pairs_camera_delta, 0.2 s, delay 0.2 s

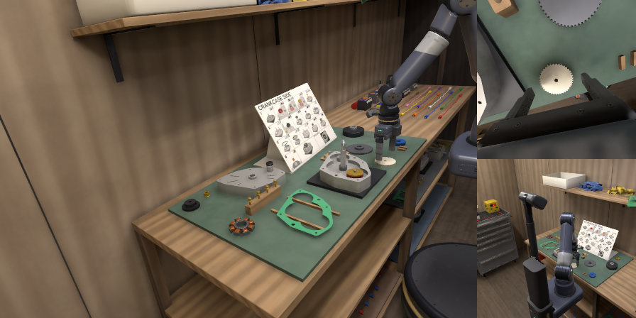R 566 -26 1191, 12 91 40, 73 -36 58, 96. Base. Camera 581, -13 -91 -40

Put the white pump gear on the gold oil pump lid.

position x=+3 y=+25 z=+10 | base forward=+0 left=+0 turn_left=+0.0
